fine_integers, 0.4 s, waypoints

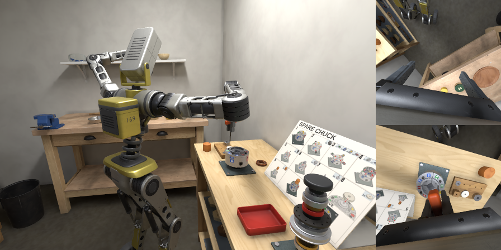R 307 -378 206, 3 -1 -100, 31 95 0, 15. L 331 316 411, 0 0 -100, 0 100 0, 110. Base. Camera -552 -799 509, 74 60 -28, 62 -78 -3
30688,-37844,20621,4916,30686,-42,1501,33130,31571,41055,22,-31415,7,11000,0,0,0

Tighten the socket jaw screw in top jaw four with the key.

29490,-38871,20937,-8769,29829,103,0,33127,31573,41039,21,-31416,9,11000,-2,4,3
